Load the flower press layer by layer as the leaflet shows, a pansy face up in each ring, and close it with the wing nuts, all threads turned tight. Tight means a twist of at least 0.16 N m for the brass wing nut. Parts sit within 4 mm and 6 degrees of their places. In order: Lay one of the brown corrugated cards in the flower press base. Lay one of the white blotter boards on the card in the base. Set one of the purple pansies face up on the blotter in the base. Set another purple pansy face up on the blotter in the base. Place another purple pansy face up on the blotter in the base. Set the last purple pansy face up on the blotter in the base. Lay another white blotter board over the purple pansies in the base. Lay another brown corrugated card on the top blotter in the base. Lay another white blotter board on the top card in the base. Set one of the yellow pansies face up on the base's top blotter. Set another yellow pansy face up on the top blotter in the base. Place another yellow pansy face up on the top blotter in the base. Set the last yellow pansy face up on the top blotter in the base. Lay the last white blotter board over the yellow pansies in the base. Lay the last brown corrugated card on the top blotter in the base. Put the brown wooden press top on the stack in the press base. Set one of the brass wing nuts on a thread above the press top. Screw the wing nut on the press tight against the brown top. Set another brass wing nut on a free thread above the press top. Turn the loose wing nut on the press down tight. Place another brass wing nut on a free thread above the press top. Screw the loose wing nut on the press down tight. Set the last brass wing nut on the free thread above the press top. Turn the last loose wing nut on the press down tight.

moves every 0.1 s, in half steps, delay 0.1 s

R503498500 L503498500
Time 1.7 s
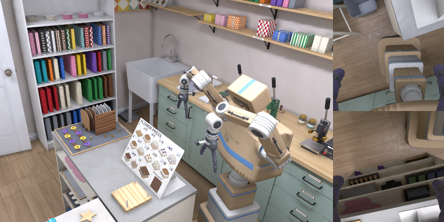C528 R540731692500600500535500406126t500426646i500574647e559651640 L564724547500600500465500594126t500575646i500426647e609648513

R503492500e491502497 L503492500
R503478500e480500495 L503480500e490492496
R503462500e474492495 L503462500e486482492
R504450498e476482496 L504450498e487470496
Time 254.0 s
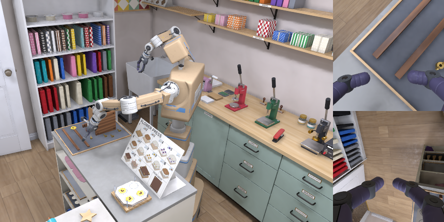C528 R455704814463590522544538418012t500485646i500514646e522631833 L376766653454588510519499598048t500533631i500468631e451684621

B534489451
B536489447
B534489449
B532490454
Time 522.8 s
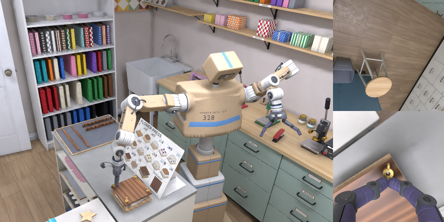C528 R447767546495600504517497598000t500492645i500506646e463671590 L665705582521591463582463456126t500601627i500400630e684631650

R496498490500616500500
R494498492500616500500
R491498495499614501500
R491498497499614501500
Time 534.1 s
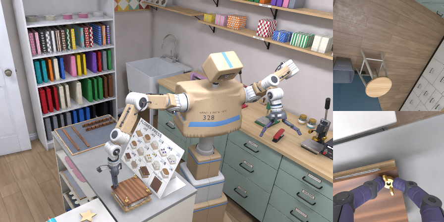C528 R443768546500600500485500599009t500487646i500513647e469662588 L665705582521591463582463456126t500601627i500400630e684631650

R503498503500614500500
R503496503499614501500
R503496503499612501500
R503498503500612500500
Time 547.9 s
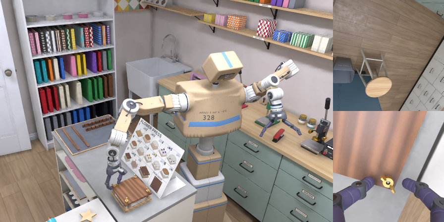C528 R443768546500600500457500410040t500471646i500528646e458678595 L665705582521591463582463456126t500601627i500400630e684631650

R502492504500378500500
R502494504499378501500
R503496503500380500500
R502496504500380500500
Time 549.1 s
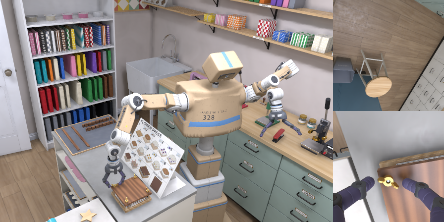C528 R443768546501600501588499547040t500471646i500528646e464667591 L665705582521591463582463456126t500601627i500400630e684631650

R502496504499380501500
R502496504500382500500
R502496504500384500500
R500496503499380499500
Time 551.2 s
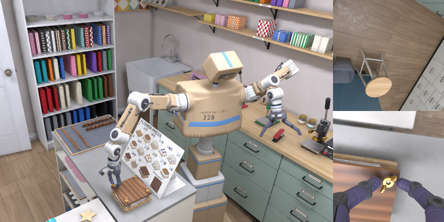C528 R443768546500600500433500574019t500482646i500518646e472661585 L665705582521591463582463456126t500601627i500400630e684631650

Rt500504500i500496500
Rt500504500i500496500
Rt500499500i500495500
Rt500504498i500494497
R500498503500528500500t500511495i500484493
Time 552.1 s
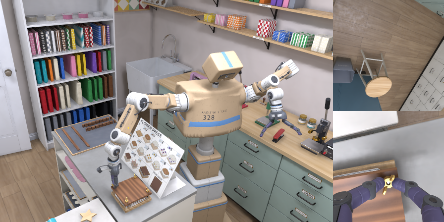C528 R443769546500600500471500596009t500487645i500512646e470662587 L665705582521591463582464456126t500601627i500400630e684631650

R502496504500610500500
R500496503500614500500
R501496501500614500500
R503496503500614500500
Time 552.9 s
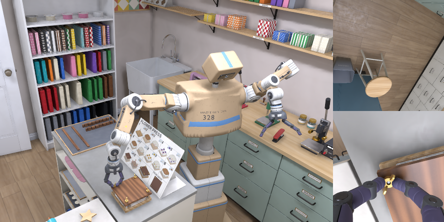C528 R443769546500600500598500522009t500487645i500513646e462668593 L665705582521591463582464456126t500601627i500400630e684631650

R502496504500614500500
R502496504500612500500
R503496503500612500500
R500496503500612500500
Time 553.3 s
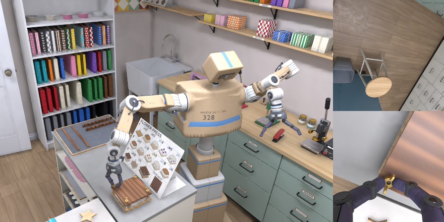C528 R443768546500600500582500443009t500487645i500513646e460673594 L665705582521591463582464456126t500601627i500400630e684631649

R500496503500612500500
R502496504500612500500
R502496504499610499500
R502496504500612500500
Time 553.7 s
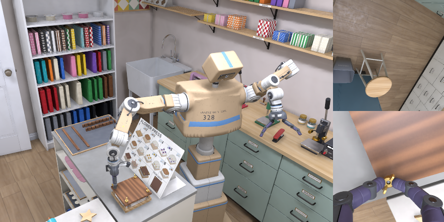C528 R443768546500600501515501401008t500487645i500512646e459676594 L665705582521591463582464456126t500601627i500400630e684631649

R502496504500612500500
R502498504499612501500
R502498504499614501500
R502498504500584500500
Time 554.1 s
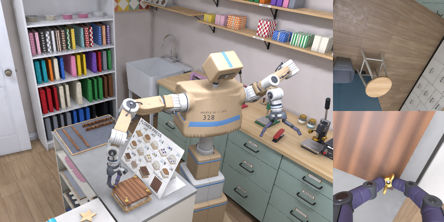C528 R443768546500600500430500428008t500487645i500512646e458679595 L665705582521591463582464456126t500601627i500400630e684631649

R500498503500540500500
R502496504500510500500
hold
Rt500514493i500479489
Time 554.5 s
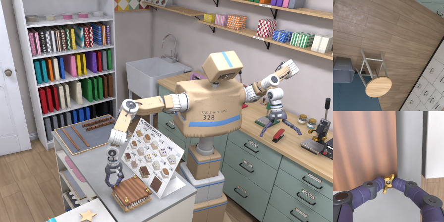C528 R443768546500600500413500451008t500487645i500512646e458679595 L665705582521591463582464456126t500601627i500400630e684631649

Rt500506498i500489496
R502500504t500498501i500502501
Rt500492503i500506502
Rt500490502i500508502
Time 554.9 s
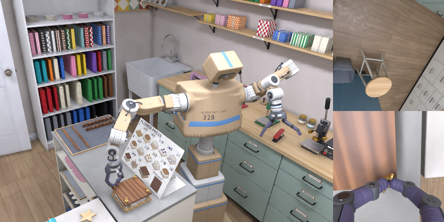C528 R443768546500600500413500451000t500492643i500509644e458679595 L665705582521591463582463456126t500601627i500400630e684631649

Rt500481503i500518502
Rt500475503i500518501
Rt500472504i500512501
Rt500491501i500505500
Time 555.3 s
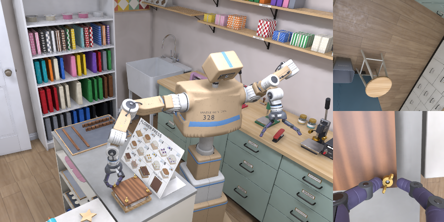C528 R443768546500600500413500451029t500477645i500523646e458679595 L665705582521591463582463456126t500601627i500400630e684631649

Rt500502500
Rt500506500
hold
Rt500502500
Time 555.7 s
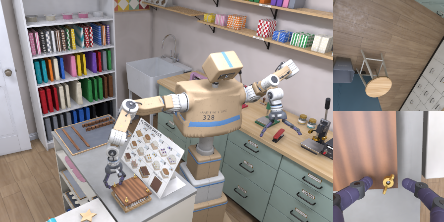C528 R443768546500600500413500450041t500470646i500528646e458679595 L665705582521591463582463456126t500601627i500400630e684631650

R502496504500488500500
R502494504500470500500
R503492503500460500500
R503492503499454501500
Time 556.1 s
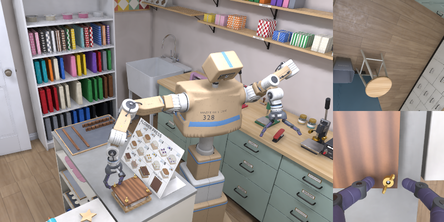C528 R443768546500600500419500442040t500471646i500528646e458679595 L665705582521591463582463456126t500601627i500400630e684631650

R502492504499454501500
R502494504499456499500
R502496504500438500500
R502496504500412500500
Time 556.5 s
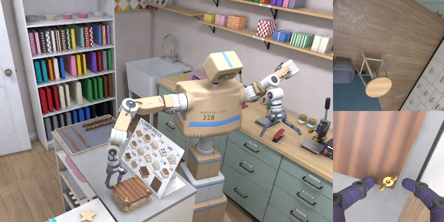C528 R443768546500600500442500418040t500471646i500528646e458678595 L665705582521591463582463456126t500601627i500400630e684631650

R502496504500394500500
R502496504500390500500
R501494501500388500500
R503494503500386500500
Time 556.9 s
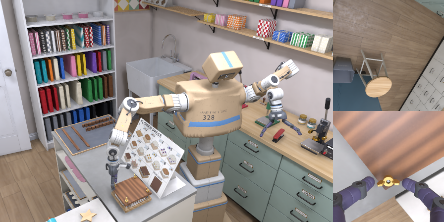C528 R443768546500600500509500400040t500471646i500528646e459676595 L665705582521591463582463456126t500601627i500400630e684631650

R502496504500386500500
R502496504500390500500
R502496504500388500500
R502496504500386500500
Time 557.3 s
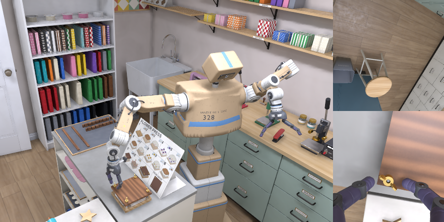C528 R443768546500600500579500439040t500471646i500528646e460672593 L665705582521591463582463456126t500601627i500400630e684631650

R502496504499388499500
R502496504499390499500
R502496504500388500500
R502496504499390501500
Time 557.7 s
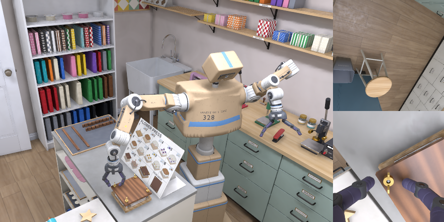C528 R443768546501600500598499518040t500471646i500528646e463668592 L665705582521591463582463456126t500601627i500400630e684631650

R502496504499390501500
R500494503500390500500
R500494503500386500500
R503496503499388499500
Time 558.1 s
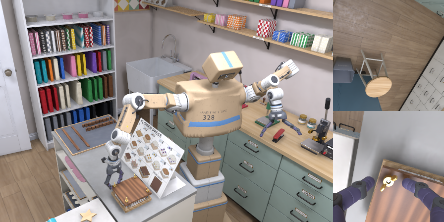C528 R443768546500600501546499589040t500471646i500528646e467663589 L665705582521591463582463456126t500601627i500400630e684631650

R503496503499386499500
R500496503500388500500
R500496503499390501500
R502496504499390499500
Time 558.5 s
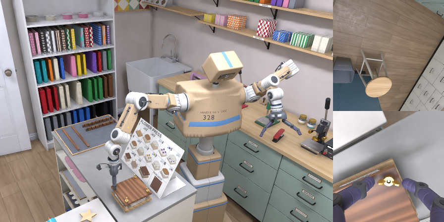C528 R443768546500600501474499597040t500471646i500528646e470661587 L665705582521591463582463456126t500601627i500400630e684631650

R502496504499416499500
R500496503500462500500
hold
hold
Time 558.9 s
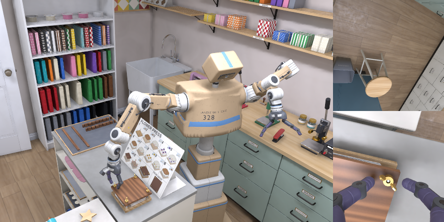C528 R443768546500600500426500567040t500471646i500528646e473660585 L665705582521591463582463456126t500601627i500400630e684631650

Rt500501500i500499500
R503498503t500505500i500495500
R503500503
R502500504t500505500i500495500
R500500503t500505500i500495500
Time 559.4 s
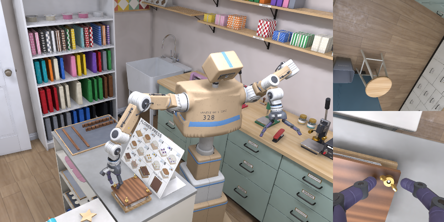C528 R444768546500600500426500567033t500475646i500525646e473661584 L665705582521591463582463456126t500601627i500400630e684631650

Rt500505500i500495500
Rt500505500i500495500
Rt500505500i500495500
Rt500505500i500495500
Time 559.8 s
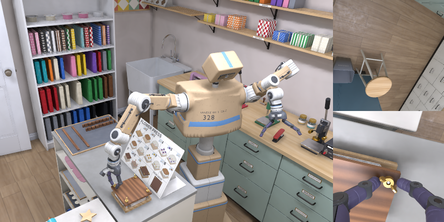C528 R443769546500600500426500567021t500481646i500519646e473661584 L665705582521591463582463456126t500601627i500400630e684631650

Rt500505500i500495500
Rt500505500i500495500
Rt500501500i500499500
R502496504499506501500t500507497i500490496
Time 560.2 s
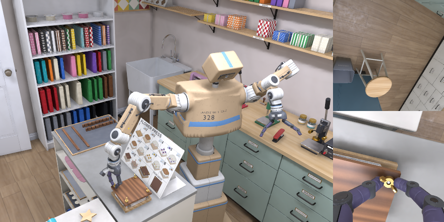C528 R443769546500600500426500567013t500485647i500515647e473661584 L665705582521591463582463456126t500601627i500400630e684631650

R502498504499542501500t500513494i500481491
R502498504500582500500t500517491i500475487
R500496503500602500500i500476488
R500496503500608500500t500517492
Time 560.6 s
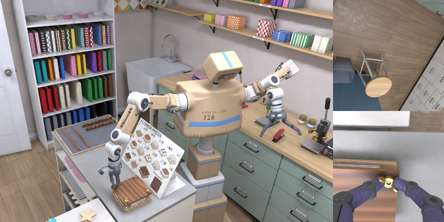C528 R443769546500600500449500586010t500487646i500513646e471661586 L665705582521591463582464456126t500601627i500400630e684631650

R502494504500608500500
R502494504500608500500
R502496504500606500500
R501496501500604500500
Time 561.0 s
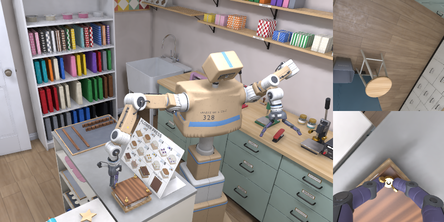C528 R443769546500600500525500597010t500487645i500513646e467664589 L665705582521591463582463456126t500601627i500400630e684631650

R503496503500608500500
R503494503500606500500
R503494503500604500500
R503496503500606500500
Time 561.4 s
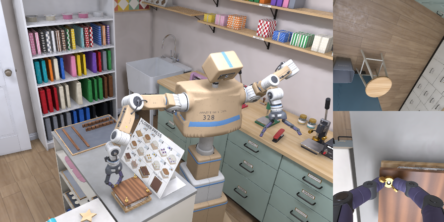C528 R443769546500600500586500552009t500487645i500513646e463667592 L665705582521591463582463456126t500601627i500400630e684631650

R503496503500606500500
R503496503500600500500
R501494501500582500500
R501496501500556500500
